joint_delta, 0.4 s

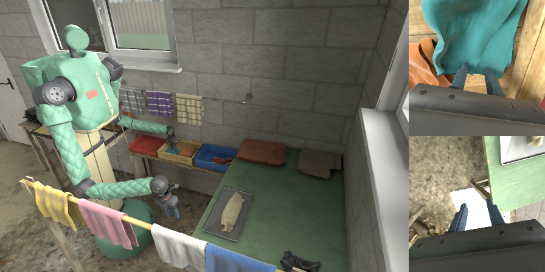R joints 18 15 -7 94 16 -96 -82, 796 -322 938, 24 0 -97, 97 0 24, 40. L joints -30 10 29 94 21 -68 -136, 241 607 623, 4 6 -100, -96 29 -2, 36. Torso joints 945. Base. Camera 1348 -1052 1974, -36 77 -53, 92 39 -6

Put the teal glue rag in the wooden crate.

L497499501500499507499494 B500500500
